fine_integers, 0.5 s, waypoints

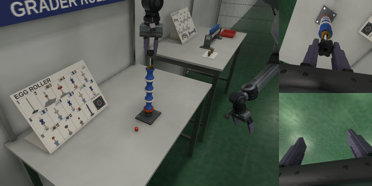R 85 63 640, -40 -8 -91, 69 -69 -24, 94. L 607 299 1118, 0 0 -100, 98 18 0, 31. Base. Camera 337 1112 1450, 31 -78 -55, -93 -37 0
8454,6267,64001,-27377,-12008,6166,9400,60671,29912,111783,20165,24090,-25,3127,0,0,0

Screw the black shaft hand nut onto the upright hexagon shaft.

8422,6242,63986,-27376,-12008,6171,9400,60608,29989,110800,20170,24062,23,2131,3,0,0
